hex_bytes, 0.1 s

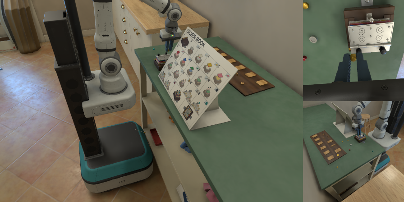R 96 562 1138, -6 98 19, -95 0 -31, 11. Base. Camera 1506, 0 64 77, 100 1 0

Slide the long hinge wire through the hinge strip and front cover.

7327C7861800800800FF1800800800
